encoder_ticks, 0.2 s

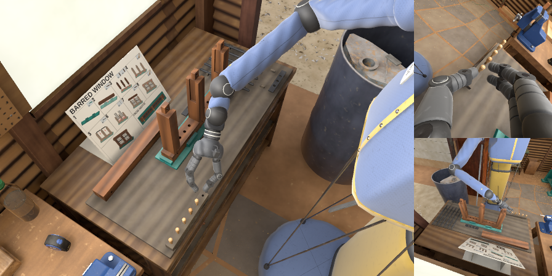R joints 46 34 -83 99 -39 -1 100, 582 122 124, -10 76 -64, 84 41 35, 19, tips 0 -22 176, 15 20 178, -15 20 179. Torso joints 931. Base. Camera 345 605 1239, 22 -51 -83, -91 -41 0
2575,2431,1106,3173,1599,2042,3188,19,0,-22,176,15,20,178,-15,20,179,931,0,0,2048

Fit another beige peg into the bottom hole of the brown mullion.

2576,2430,1106,3172,1598,2044,3189,19,0,-22,176,15,20,178,-15,20,179,931,0,0,2048
